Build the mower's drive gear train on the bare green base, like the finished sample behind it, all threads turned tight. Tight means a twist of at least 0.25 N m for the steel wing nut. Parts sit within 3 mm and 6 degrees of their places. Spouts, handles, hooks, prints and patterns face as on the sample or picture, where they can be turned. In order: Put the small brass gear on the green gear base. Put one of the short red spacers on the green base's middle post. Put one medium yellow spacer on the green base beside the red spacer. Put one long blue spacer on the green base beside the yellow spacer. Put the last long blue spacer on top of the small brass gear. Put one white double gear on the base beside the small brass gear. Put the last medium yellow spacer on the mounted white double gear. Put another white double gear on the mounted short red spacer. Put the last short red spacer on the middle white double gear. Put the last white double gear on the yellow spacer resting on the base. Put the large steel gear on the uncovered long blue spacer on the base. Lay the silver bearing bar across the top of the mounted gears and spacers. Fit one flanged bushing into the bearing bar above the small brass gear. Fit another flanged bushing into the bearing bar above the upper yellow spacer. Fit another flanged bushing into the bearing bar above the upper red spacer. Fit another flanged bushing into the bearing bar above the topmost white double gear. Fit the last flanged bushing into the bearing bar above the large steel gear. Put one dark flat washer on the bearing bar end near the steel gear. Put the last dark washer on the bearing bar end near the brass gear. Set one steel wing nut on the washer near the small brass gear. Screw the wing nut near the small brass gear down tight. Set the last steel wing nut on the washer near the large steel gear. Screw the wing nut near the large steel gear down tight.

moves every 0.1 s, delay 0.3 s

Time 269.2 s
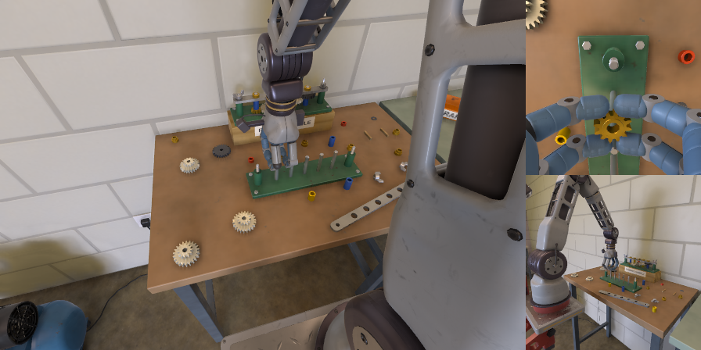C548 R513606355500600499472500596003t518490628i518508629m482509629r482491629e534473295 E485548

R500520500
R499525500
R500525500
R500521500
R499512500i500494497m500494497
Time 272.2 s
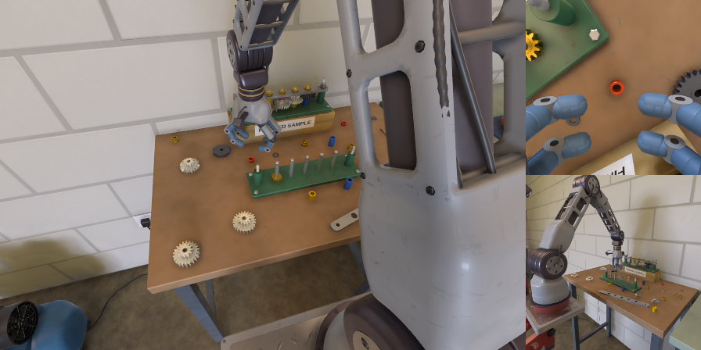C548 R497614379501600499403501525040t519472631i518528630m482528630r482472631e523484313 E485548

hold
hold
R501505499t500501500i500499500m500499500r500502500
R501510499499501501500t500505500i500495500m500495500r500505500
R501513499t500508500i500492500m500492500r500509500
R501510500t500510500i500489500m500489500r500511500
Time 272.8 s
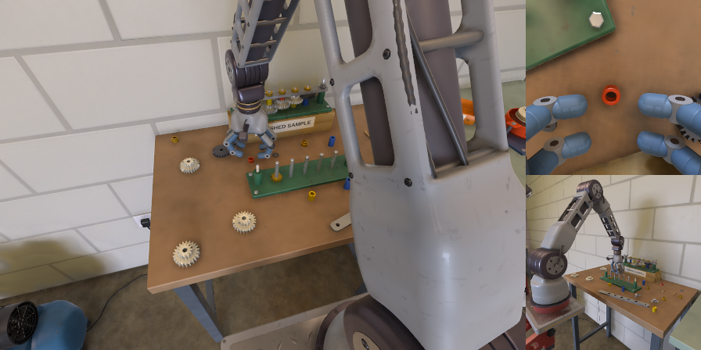C548 R496621380501600500401501511040t519472631i518528630m482528630r482472631e520489319 E485548

R500507500t500509500i500489500m500489500r500511500
Rt500507500i500493500m500490500r500505500
R500502499t500506500i500495500m500495500r500505500
Rt500495500i500499500m500500499r500501500
Rt500496499i500495498m500498498r500504498
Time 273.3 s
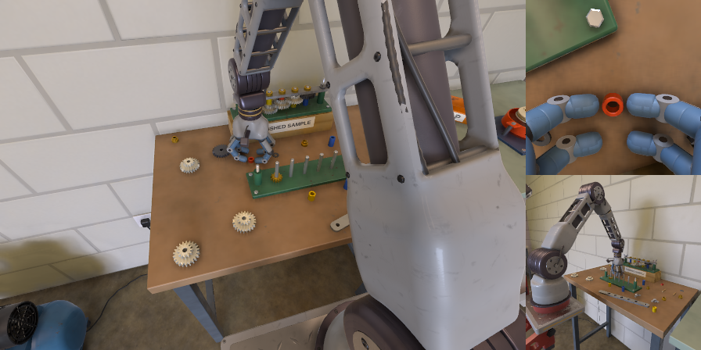C548 R496626379500600499401500511018t519483631i518517630m482517630r482484631e520491322 E485548

Rt500500497i500491495m500494496r500507496
Rt500506497i500488495m500489496r500511495
Ri500491496
Rt500507498i500491497m500494498r500506498
Rt500508498i500490496m500494498r500506498
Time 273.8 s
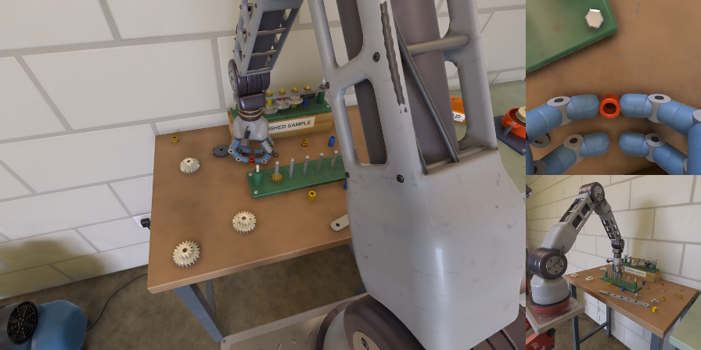C548 R496626379500600499401500511013t519482629i518512629m482511628r482490629e520492322 E485548

hold
R500500500
R500497500
R500488500
R502475500t500505498i500490495m500496498r500504498
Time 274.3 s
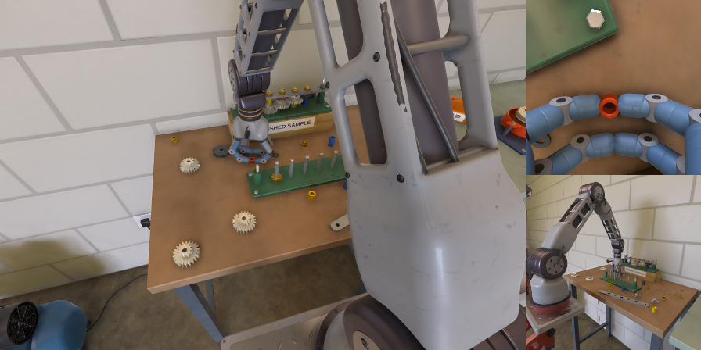C548 R496626379500600499401500511011t519484630i518511630m482506628r482494628e520492322 E485548

R510458497i500491495m500497498
R521448492t500504498i500492496r500503499
R539454484m500498499
R553471478r500502499
R562488474t500504498i500493496
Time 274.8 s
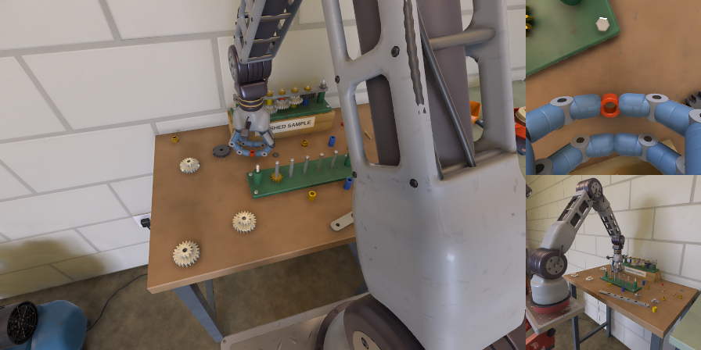C548 R498616379500600499401500511011t519484630i518511631m482506628r482494628e523487316 E485548

R561499475
R547507480
R530511487
R514508495
hold
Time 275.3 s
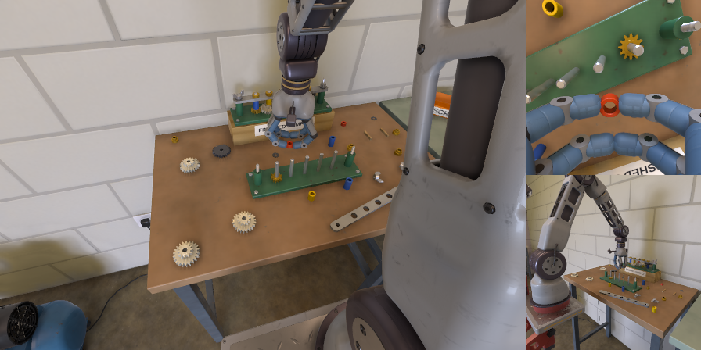C548 R524603368499600499401499511011t519484630i518511631m482507629r482494629e538475300 E485548

hold
hold
hold
R500504501500499500500
R500507501
R500509501
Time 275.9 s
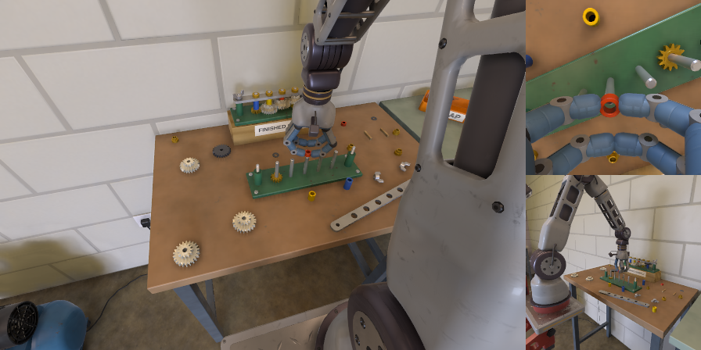C548 R532606365500600499401500511011t519484630i518511631m482507629r482494629e541475300 E485548

R500510500
R500516500500500499500
R500522500
R500523500
R500519500
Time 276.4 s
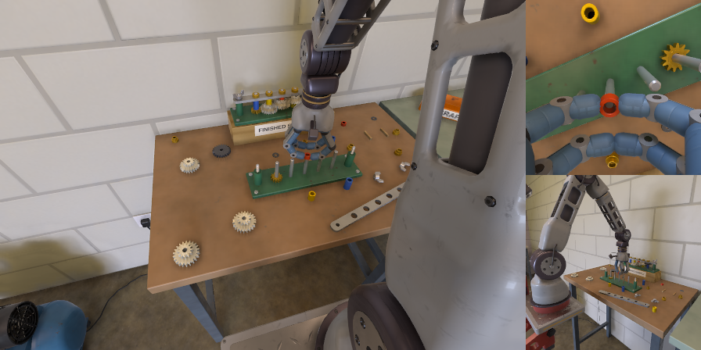C548 R532609365500600499401500510011t519484630i518511631m482507629r482494629e540476302 E485548

R500511500
hold
hold
R500500500
R500501500t500503498i500495497m500498499r500502499
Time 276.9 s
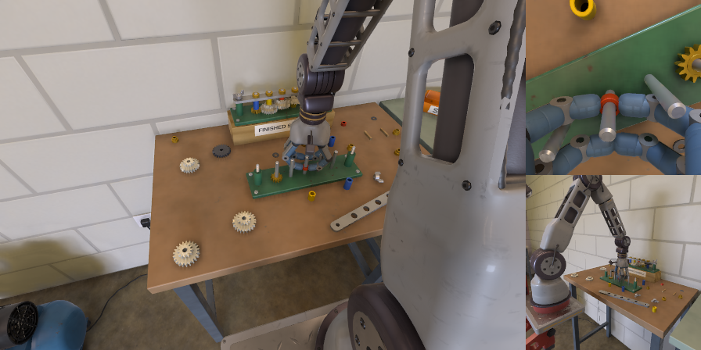C548 R532618365500600499401501510011t519484630i518511630m482507629r482494629e539480309 E485548

R500505500t500501500i500498500m500499500r500501500
R500510500t500499500i500501500m500501500r500499500
R500511500
R500508500m500501500r500499500
R500504500t500499500i500501500m500501500r500499500
R500503500t500497500i500503500m500503500r500497500
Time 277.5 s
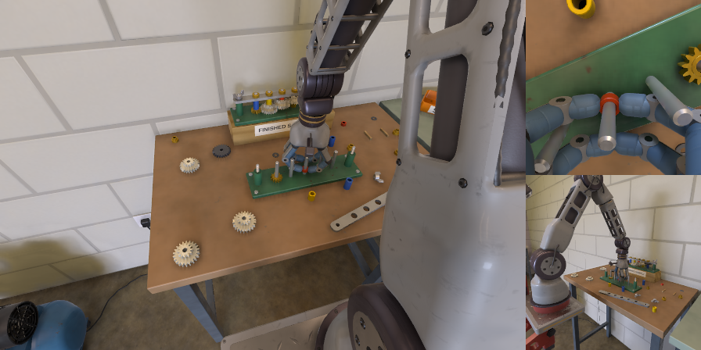C548 R532620365500600499401501510013t519483631i518512631m482507629r482494629e539481311 E485548

Rt500493500i500508500m500509501r500491501
R500499500t500490501i500512500m500512501r500487501
R500491500t500491502i500512500m500510501
R500480500t500496501i500506501m500506501r500493501
R500462500t500503500i500500501
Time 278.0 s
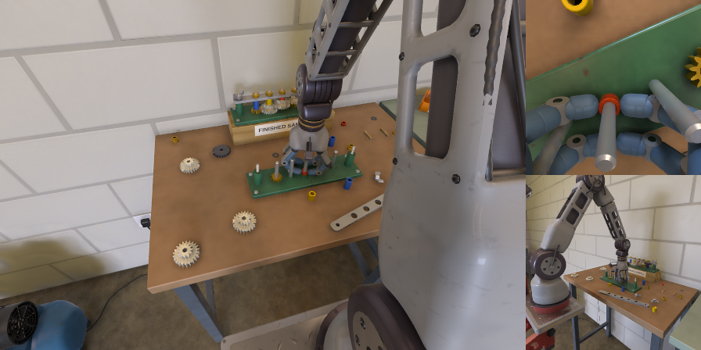C548 R532623365500600499401501510018t519480630i518514630m482511629r482489629e539482313 E485548

R501450496500497500500t500505499i500498500
R504455478500487500500t500505499m500501500
R507472458500476500500i500498500
R508489444500467500500i500499500
R509504443499462500500
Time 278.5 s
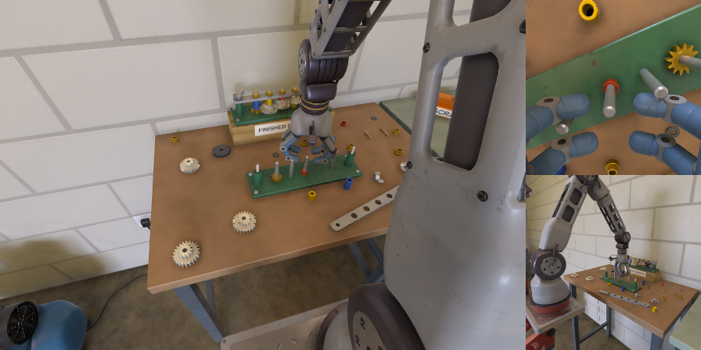C548 R532609365500600499400500509032t519475631i518524631m482521631r482478631e540476302 E485548

R508525456499462500500
R507542474499466500500
R504541490499475500500
R502529497500484500500
R500514500
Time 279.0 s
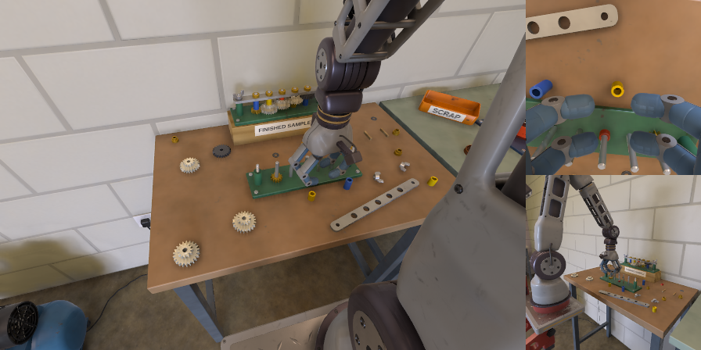C548 R536605341500600500411500454028t519478630i518522631m482522631r482478631e543469282 E485548

R500505501500498500500
hold
hold
R501504500
R501509501
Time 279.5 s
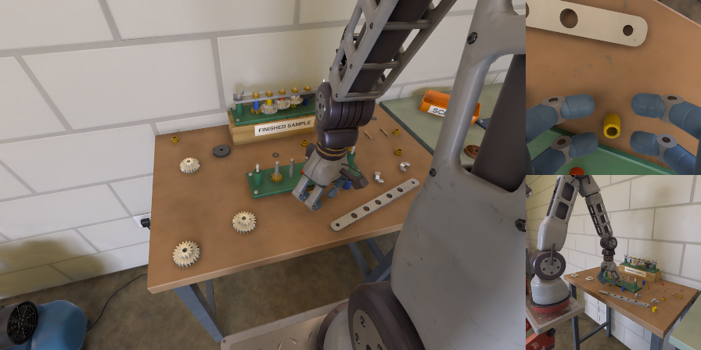C548 R537618338500600499426499433028t519478630i518522631m482522631r482478631e542472293 E485548

R501511501
R500510500
R500507500
R500504500
R500502500
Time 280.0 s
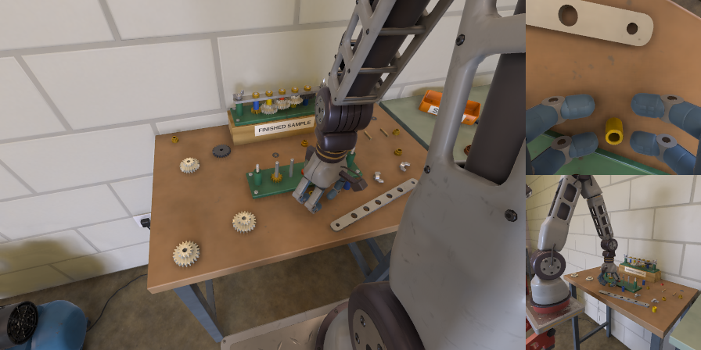C548 R538621338500600499426499433028t519478630i518522631m482522631r482478631e542474297 E485548

hold
hold
hold
R500499500t500503500i500496500m500497500r500504500
Rt500507500i500493500m500493500r500507500
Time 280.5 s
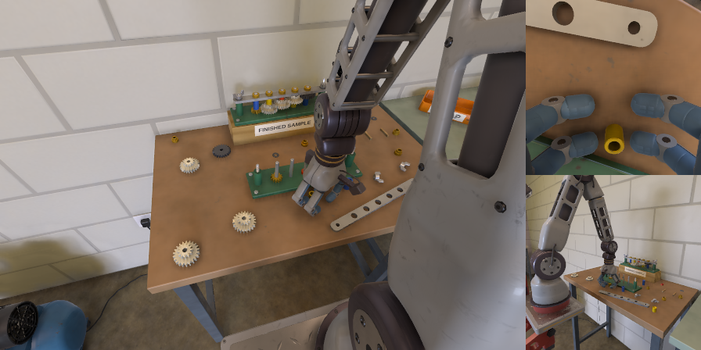C548 R538623338500600499426499433028t519478630i518522631m482522631r482478631e542475299 E485548

Rt500509500i500490500m500490500r500510500
R500501500t500508500i500495500m500495500r500505500
Rt500501500i500495500m500495500r500505500
Rt500501500m500500499r500500499
Rt500497500i500499500m500499499r500502499
Rt500500499i500497498m500495498r500505498
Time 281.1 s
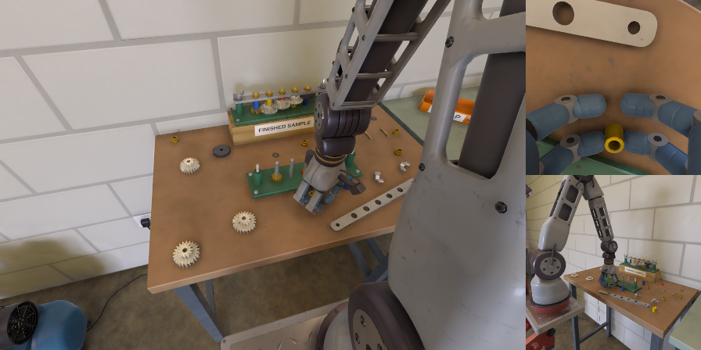C548 R538623338500600499426499433010t519488630i518514631m482515631r482485631e542474299 E485548

Rt500503498i500494496m500491496r500509496
Rt500506497i500491495m500489494r500511494
Rm500489494r500511494
Ri500497498
Rt500500499
